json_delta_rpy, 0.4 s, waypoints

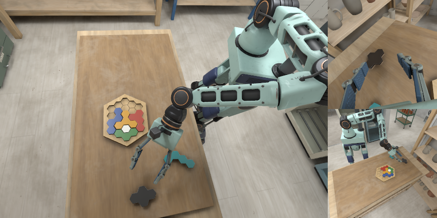R 407 560 103, 29 71 -64, 92 -39 -1, 82. Base. Camera 409 640 719, -5 -47 -88, -99 -11 12

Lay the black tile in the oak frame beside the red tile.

{"arm": {"position": {"x": -13.5, "y": 44.2, "z": -13.4}, "rotation": {"roll": 0.1, "pitch": 0.0, "yaw": 11.6}}, "base": {"forward": -0.1, "left": 0.2, "turn_left": 0.0}}
